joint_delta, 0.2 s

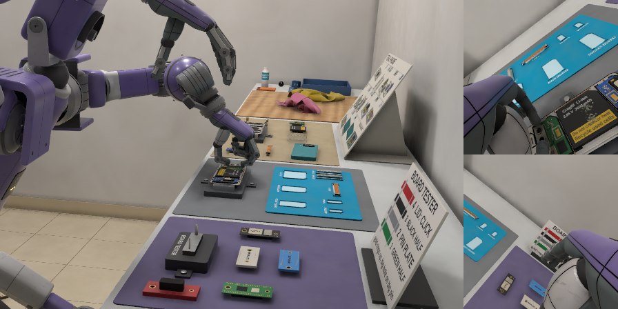R joints 28 130 51 112 -66 78 -129, 442 -199 282, 0 0 -100, 100 0 0, 96, tips 15 -12 123, 21 106 124, 4 106 125, -13 107 122. L joints 128 56 -83 129 61 -82 69, 508 148 27, 0 0 -100, -100 7 0, 13, tips 17 -27 107, 18 -65 109, 6 -44 67, -10 -40 60. Torso joints 253. Base. Camera 554 -1121 396, -4 97 -26, 100 6 4

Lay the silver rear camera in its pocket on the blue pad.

R502501502497502503498500 L526497492496518499500487t500497499i501506498m500500498r500499498 T498
